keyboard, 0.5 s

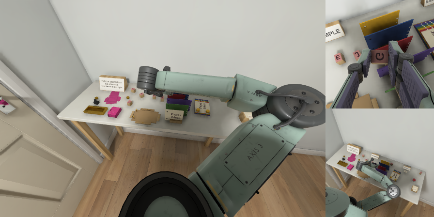R 33 346 485, 33 65 68, 87 7 -49, 27. Base. Camera 503, 0 71 70, 100 0 0

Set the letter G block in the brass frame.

> a67 f7 w10 i5 q20 l1 x26
